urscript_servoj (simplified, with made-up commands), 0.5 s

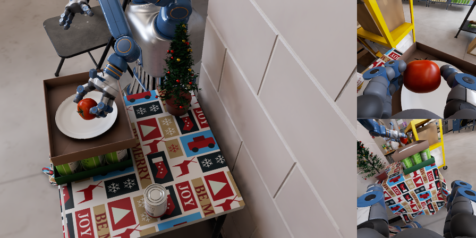R joints 33 37 6 130 76 59 -58, 400 -104 152, 34 92 -18, 83 -38 -40, 115, tips 0 -72 116, 15 70 117, -15 70 117. L joints -24 62 -96 107 128 54 -8, 550 507 254, 80 33 -50, 38 -92 0, 61, tips 0 53 116, 15 -27 116, -16 -35 118. Torso joints 49. Camera 677 1231 1081, -33 -52 -79, -86 50 3
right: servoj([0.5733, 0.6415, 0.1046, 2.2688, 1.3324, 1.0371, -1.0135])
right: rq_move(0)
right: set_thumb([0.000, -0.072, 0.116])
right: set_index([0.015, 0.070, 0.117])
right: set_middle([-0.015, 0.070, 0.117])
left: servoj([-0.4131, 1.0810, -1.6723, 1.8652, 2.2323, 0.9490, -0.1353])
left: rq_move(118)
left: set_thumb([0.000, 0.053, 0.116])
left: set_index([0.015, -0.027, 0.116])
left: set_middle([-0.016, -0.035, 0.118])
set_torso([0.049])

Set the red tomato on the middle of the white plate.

right: servoj([0.5731, 0.6397, 0.1048, 2.2699, 1.3325, 1.0372, -1.0127])
left: servoj([-0.5605, 1.1590, -1.6574, 2.0150, 2.3539, 0.9056, -0.1823])
left: rq_move(152)
left: set_thumb([0.000, 0.047, 0.117])
left: set_index([0.015, -0.024, 0.116])
left: set_middle([-0.015, -0.026, 0.116])
